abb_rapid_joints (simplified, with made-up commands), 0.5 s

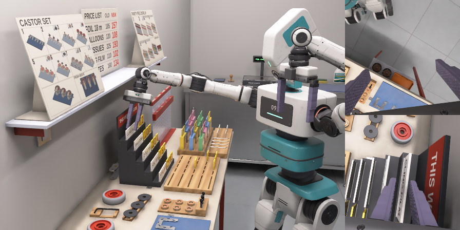R joints 105 39 -91 42 -77 84 -49, 673 -373 257, 34 21 -92, 77 -62 14, 26. L joints 164 48 -123 92 -43 115 -139, 330 300 444, 0 0 -100, 0 100 0, 128. Torso joints 379. Base. Camera 1277 1258 807, -43 -86 -27, -89 45 -1
T_ROB_R: MoveAbsJ [105.1,39.1,-91.1,41.7,-77.2,83.6,-49.2], v10, fine, tool0;
T_ROB_R: g_MoveTo 25.9;
T_ROB_L: MoveAbsJ [164.5,48.4,-123.3,92.5,-43.2,115.2,-139.5], v10, fine, tool0;
T_ROB_L: g_MoveTo 128.0;
Set_torso [379.1];
Set_base [0.0,0.0,0.0];

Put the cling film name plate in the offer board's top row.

T_ROB_R: MoveAbsJ [105.5,38.6,-91.0,41.0,-77.2,84.1,-49.3], v10, fine, tool0;
Set_base [0.0,-0.1,0.0];
